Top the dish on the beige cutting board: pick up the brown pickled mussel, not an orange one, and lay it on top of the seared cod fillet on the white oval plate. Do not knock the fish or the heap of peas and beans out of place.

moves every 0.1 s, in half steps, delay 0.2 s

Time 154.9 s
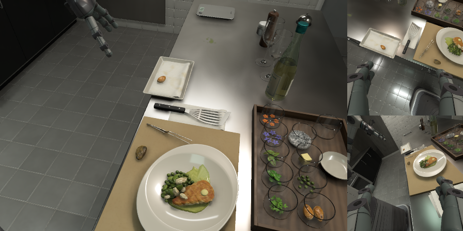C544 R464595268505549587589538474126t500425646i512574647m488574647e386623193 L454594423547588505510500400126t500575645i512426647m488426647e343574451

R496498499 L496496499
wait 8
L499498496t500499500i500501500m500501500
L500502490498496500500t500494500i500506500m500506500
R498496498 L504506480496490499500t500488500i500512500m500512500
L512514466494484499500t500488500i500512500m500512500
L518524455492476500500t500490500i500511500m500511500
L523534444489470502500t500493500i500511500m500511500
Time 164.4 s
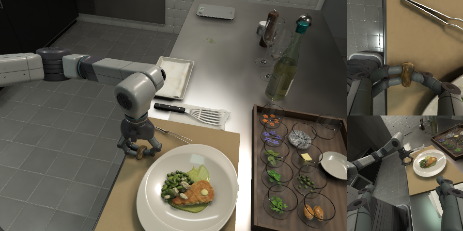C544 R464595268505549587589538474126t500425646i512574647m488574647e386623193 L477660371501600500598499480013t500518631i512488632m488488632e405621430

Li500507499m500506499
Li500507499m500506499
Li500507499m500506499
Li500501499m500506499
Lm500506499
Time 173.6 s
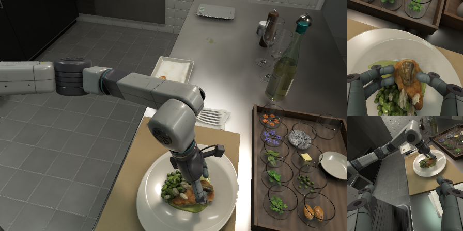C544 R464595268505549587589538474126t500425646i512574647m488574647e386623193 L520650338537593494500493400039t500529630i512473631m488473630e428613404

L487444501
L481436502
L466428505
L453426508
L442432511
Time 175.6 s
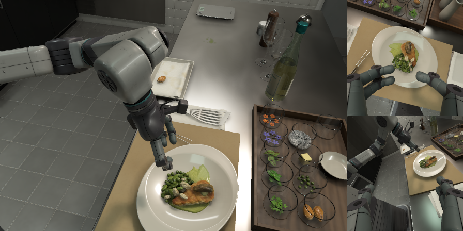C544 R464595268505549587589538474126t500425646i512574647m488574647e386623193 L498621342537593494500493400039t500529630i512473631m488473630e424604415

hold
hold
hold
hold
hold
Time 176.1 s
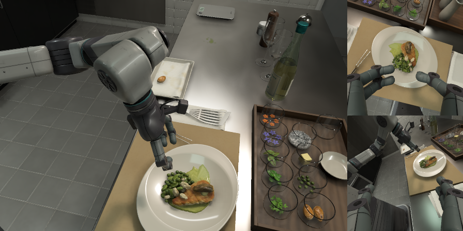C544 R464595268505549587589538474126t500425646i512574647m488574647e386623193 L498621342537593494500493400039t500529630i512473631m488473630e424604415

done
